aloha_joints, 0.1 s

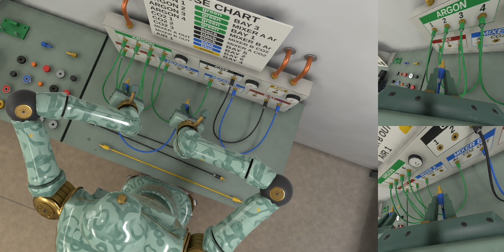R joints 121 31 -101 122 -141 77 -91, 525 -33 1050, 64 29 -71, -1 -92 -39, 15. L joints 141 25 -127 124 -144 106 -131, 522 204 1046, 63 45 -63, 2 -82 -57, 15. Torso joints 266. Base. Camera 314 -122 2072, 15 5 -99, 35 -94 0
[2.452, 0.442, -2.210, 2.169, -2.516, 1.854, -2.279, 0.13, 2.108, 0.541, -1.759, 2.127, -2.462, 1.342, -1.594, 0.13, 0.266, 0.000, 0.000, 0.000]

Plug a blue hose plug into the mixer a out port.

[2.352, 0.345, -2.277, 2.050, -2.577, 1.814, -2.273, 0.00, 1.992, 0.568, -1.775, 2.057, -2.535, 1.213, -1.583, 0.00, 0.266, 0.000, 0.000, 0.000]
